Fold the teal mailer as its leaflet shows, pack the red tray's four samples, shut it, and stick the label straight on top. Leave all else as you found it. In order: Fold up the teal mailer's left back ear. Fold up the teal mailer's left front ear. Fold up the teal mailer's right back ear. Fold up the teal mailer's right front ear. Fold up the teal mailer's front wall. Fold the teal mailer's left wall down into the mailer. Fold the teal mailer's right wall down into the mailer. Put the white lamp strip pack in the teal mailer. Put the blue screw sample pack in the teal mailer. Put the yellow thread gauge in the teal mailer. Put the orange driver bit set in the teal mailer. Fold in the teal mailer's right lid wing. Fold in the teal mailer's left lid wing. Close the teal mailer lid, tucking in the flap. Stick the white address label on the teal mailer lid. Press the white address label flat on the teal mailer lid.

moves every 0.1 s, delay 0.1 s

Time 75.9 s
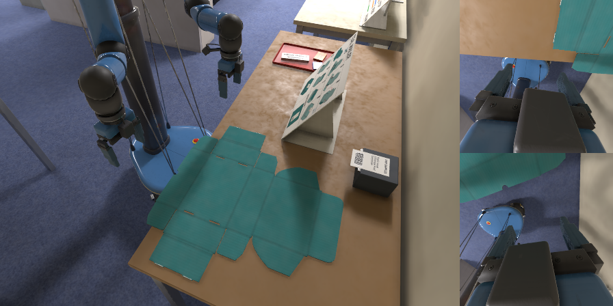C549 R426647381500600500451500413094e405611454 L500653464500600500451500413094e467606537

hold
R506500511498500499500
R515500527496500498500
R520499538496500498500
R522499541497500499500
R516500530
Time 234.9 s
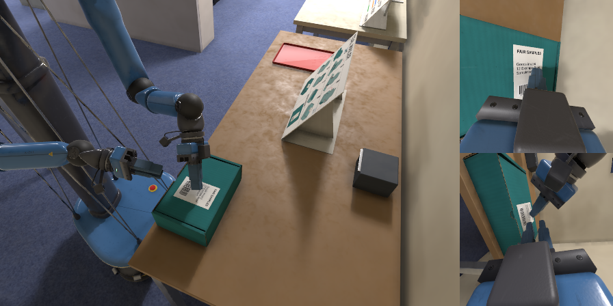C549 R451654368597517483516402493013e314636374 L475662359508570429455439434000e419647455

L500507499
L500503500
L500497500
L498492501
R500500500 L488490505
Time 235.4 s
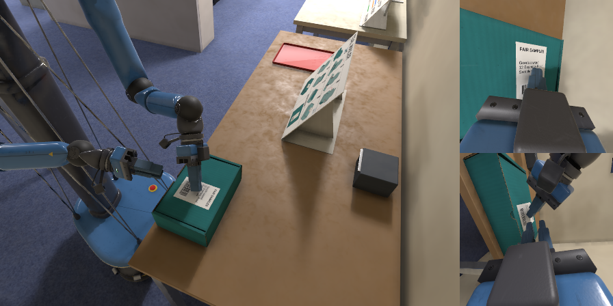C549 R451654368597517483516402493013e314636374 L475664359508570429455439435000e418648456

L477494510
L479500510
L487504506
L494509502
L499511500
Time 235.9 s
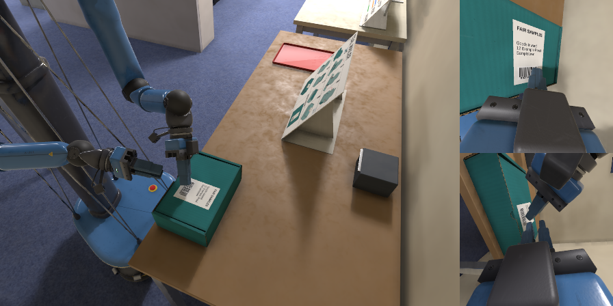C549 R451654368597517483516401493013e314636374 L466663363508570429455439434000e412650460

L500507500
hold
hold
R500494500500500500540 L500491501
R500488500500500500540 L500479504501500500540
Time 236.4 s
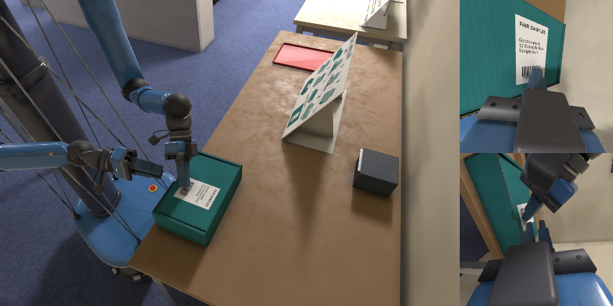C549 R451654368597517483516402493013e314636374 L466665363508570429455439435000e412650461

R500486500500500500540 L501470514500500500540
R500485500500500500540 L501469525500500500540
R500485501499500500540 L501469531500500500540
R500486501499500500540 L501469532500500501540
R500485500500500500539 L501470533500500501540
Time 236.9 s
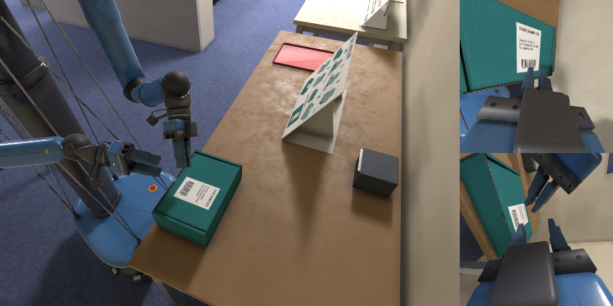C549 R451646368597517483516401494062e314636373 L467648374508570429455439434028e414650463

R500487499 L501472530500501500540
R500492500 L501483518501501500540
R500497500 L501494506501500500530
hold
hold
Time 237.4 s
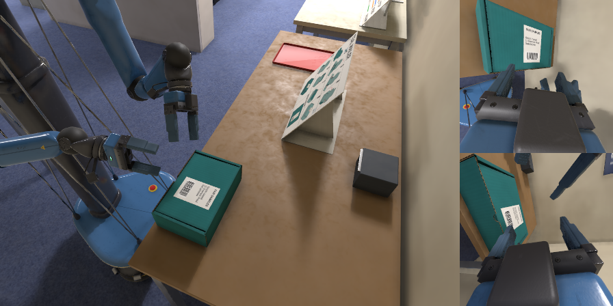C549 R451642368597517483516402493094e314636373 L467639385508571430455439434093e416650464

hold
hold
hold
hold
hold
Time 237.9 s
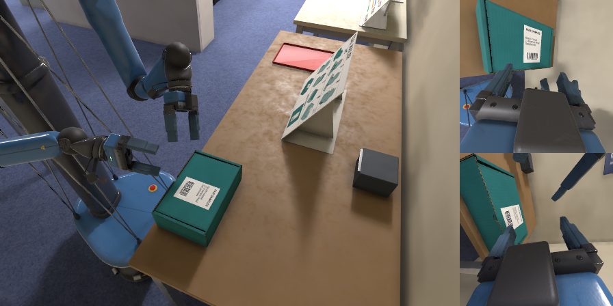C549 R451642368597517483516402493094e314636373 L467639384508571430455439434094e416650463

hold
hold
hold
hold
hold
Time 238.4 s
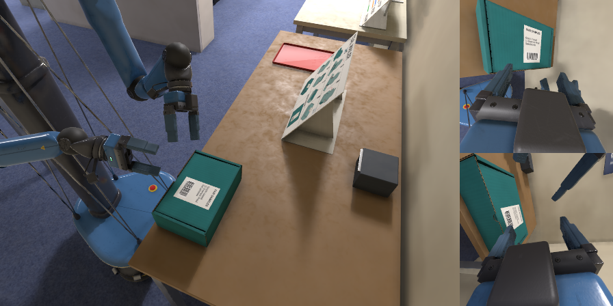C549 R451642368597517483516402493094e314636373 L467639384508571430455439434094e416650463

done
